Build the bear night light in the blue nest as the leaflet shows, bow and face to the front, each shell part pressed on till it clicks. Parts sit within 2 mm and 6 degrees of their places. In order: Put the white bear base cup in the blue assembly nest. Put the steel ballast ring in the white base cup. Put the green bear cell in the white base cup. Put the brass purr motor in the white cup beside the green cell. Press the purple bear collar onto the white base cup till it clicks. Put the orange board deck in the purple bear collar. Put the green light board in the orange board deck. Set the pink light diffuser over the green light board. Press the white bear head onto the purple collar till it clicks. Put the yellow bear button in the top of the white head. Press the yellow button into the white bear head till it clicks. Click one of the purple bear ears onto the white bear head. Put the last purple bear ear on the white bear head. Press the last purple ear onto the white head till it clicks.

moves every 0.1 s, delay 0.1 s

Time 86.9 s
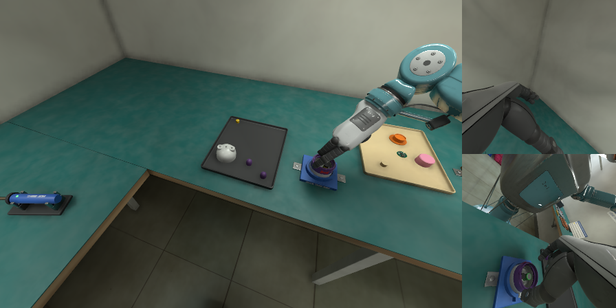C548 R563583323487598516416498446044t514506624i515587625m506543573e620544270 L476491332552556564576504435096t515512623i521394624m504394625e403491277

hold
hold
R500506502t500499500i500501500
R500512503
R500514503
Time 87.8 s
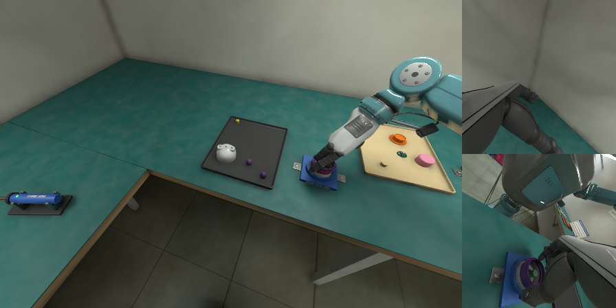C548 R563588324487598516416498446045t515506624i515587625m506544574e619546271 L476491332552556564576504435096t515512623i521394624m504394625e403491277

hold
Rt500506500i500494500
hold
Ri500494500
Rt500505500i500494500
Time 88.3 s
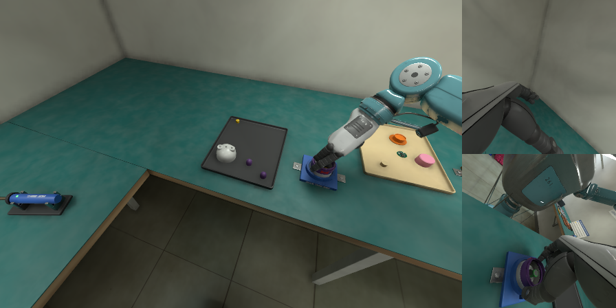C548 R563588324487598516416498446038t515510624i515582625m506544574e619546271 L476491332552556564576504435096t515512623i521394624m504394625e403491277

Ri500495500
Rt500499500i500499500
Rt501511499i501489499m500500499
Rt502523497i503477496m500500497
Rt503534493i504468492
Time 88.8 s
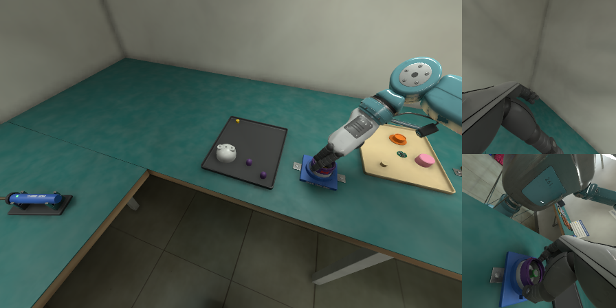C548 R563588324487598516416498446034t515512624i515579625m506544574e619546271 L476491332552556564576504435096t515512623i521394624m504394625e403491277

Rm500500497
Rt502534492i503467491m500500497
Rm500500497
Rm500500497
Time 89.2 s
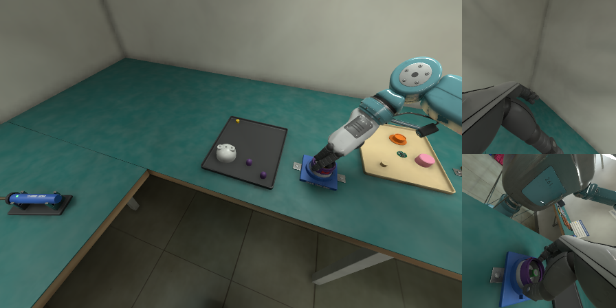C548 R563588324487598516416498446032t515514624i515578625m506544570e619546271 L476491332552556564576504435096t515512623i521394624m504394625e403491277

Rt503534491m500500497
hold
Rm500500497
hold
R500500500500502500500m500500497
R499500500500506500500
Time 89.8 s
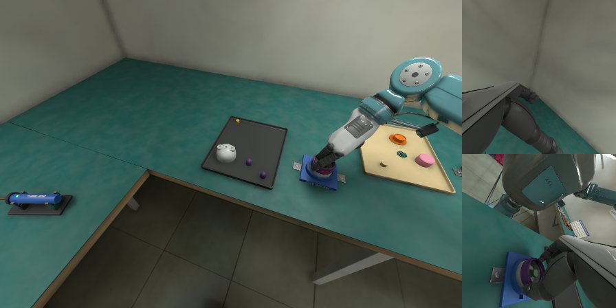C548 R563588324487598516416498446032t515514624i514578625m506544565e619546270 L476491332552556564576504435096t515512623i521394624m504394625e403491277

R499500500500509501500
R500500500500509501500m500501499
R500500500500509500500
R499500501500510500500
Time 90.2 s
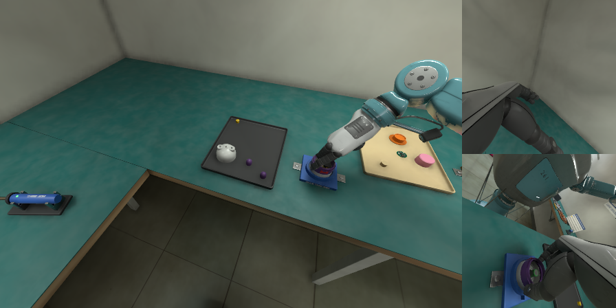C548 R563588323488598517411497455032t513514624i515578625m506544563e621546268 L476491332552556564576504435096t515512623i521394624m504394625e403491277

R499500501500508500500
hold
hold
R500500500
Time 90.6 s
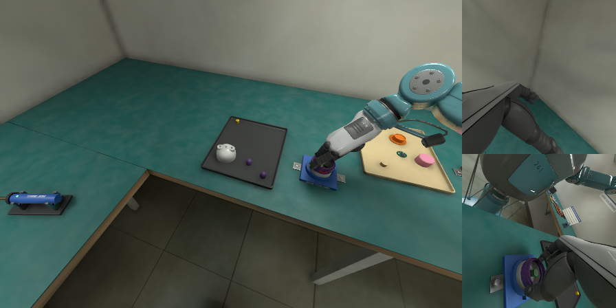C548 R563588324490598518407498464032t512514624i515578625m506545563e623546266 L476491332552556564576504435096t515512623i521394624m504394625e403491277

Rt506534492
hold
hold
R500500501500505500500e503496497
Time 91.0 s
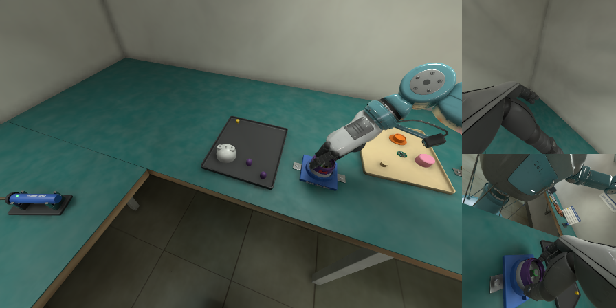C548 R563588323490598518407498464032t513514624i515578625m506545563e623546266 L476491332552556564576504435096t515512623i521394624m504394625e403491277

R500500501500508500500
R500500500500506500500
hold
Rt507534492
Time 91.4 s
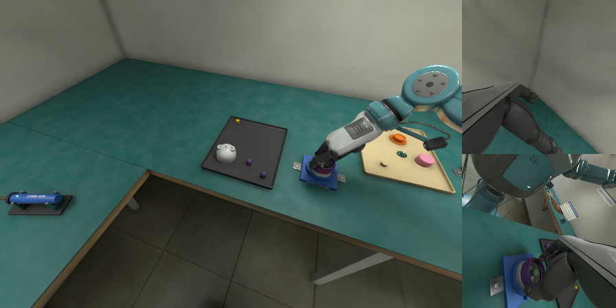C548 R563588324492598519405498470032t513514624i515578625m506545563e624545265 L476491332552556564576504435096t515512623i521394624m504394625e403491277

hold
hold
R500500500500498500500
R500500500500496500500
